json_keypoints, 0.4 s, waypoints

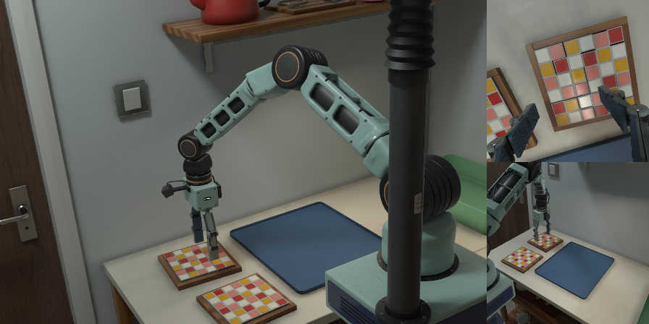R 591 191 79, 0 1 -100, 100 -8 0, 94. Base. Camera -731 742 882, 82 -42 -38, -48 -87 -8
{"arm": {"points": [591.5, 189.6, 198.8, 534.8, 195.3, 78.9, 648.1, 186.4, 78.7]}, "base": [0.0, 0.0, 0.000]}

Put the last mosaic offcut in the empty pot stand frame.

{"arm": {"points": [577.3, 168.5, 257.5, 499.3, 176.3, 137.2, 656.7, 162.1, 137.9]}, "base": [-0.3, -0.3, 0.000]}
